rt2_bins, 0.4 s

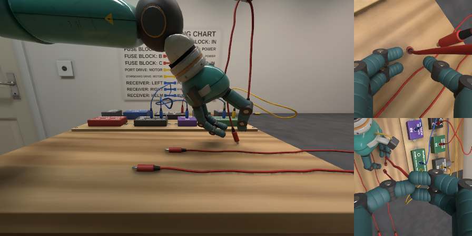R 464 -128 296, 40 13 -91, 92 -11 39, 0, tips 0 -6 129, 12 3 130, -12 4 130. L 445 -120 48, 21 -62 -75, -66 -66 36, 26, tips 0 22 146, 12 -21 147, -12 -21 146. Base. Head 0 13. Camera 191 0 125, 98 0 -22, 0 -100 0

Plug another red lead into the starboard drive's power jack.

0 128 128 128 128 128 128 255 128 128 128 128 128 128 128 128 128 130 124 124 128 128 128 203 128 128 128 128 128 128 128 128 128 128 128 128 128 128
